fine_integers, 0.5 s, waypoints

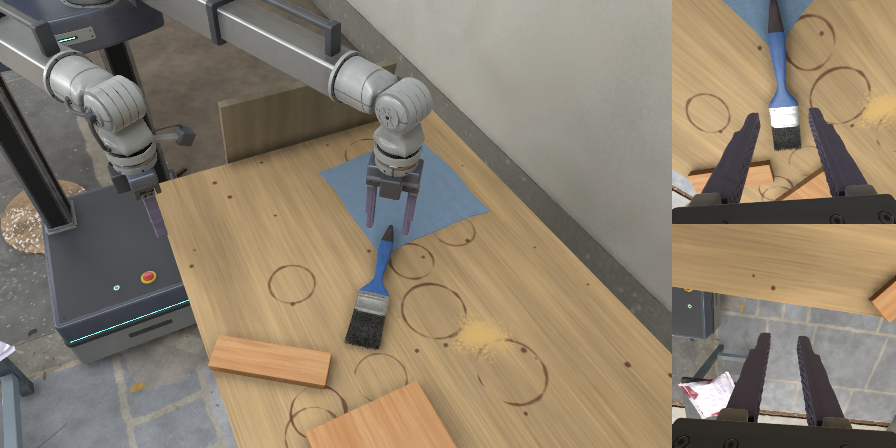R 668 143 947, 0 -1 -100, 100 5 0, 27. L 830 497 947, 0 0 -100, 64 77 0, 50. Camera 1316 160 1602, -60 29 -75, 43 90 1
66788,14313,94743,21553,22761,-19,2712,82978,49745,94697,10626,29517,18,5000

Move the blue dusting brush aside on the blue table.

66735,14380,82833,21544,22760,-21,2712,83022,49718,82781,10619,29514,15,5000
